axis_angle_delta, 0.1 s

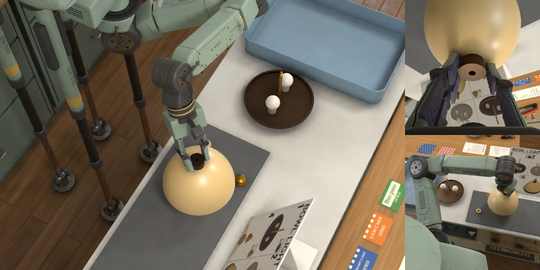R 603 -255 1027, 31 -20 -93, 54 84 0, 37. Camera 1048 -917 2452, -28 44 -86, 87 49 -4

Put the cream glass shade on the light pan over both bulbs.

position: 0.7 5.1 1.9; rotation: 0.00 0.00 1.00 6.5; gripper: 2.7
